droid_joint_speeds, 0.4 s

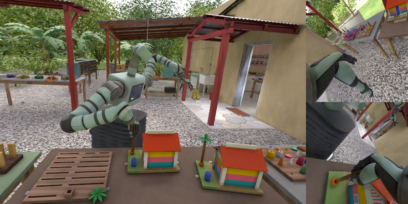R joints -12 59 31 136 135 -105 -17, 291 -318 845, 1 1 -100, 18 98 1, 5, tips 14 27 105, 19 45 105, 5 44 104. L joints 41 137 -24 129 120 -45 49, 436 353 1019, 0 0 -100, -100 0 0, 81, tips 13 10 103, 18 -89 104, 3 -90 105. Torso joints 156. Base. Camera 679 -1042 1280, -35 90 -27, 92 38 6

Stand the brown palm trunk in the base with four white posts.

[0.00, 0.02, 0.01, 0.01, 0.00, 0.01, 0.02, 1.00, 0.000, 0.000, 0.000, 0.000, 0.000, 0.000, 0.000, 0.000, 0.000, -0.02, -0.01, 0.01, 0.00, -0.02, 0.00, 0.01, 0.00, 0.000, 0.000, 0.000, 0.000, 0.000, 0.000, 0.000, 0.000, 0.000, 0.001, 0.000, 0.000, 0.000]
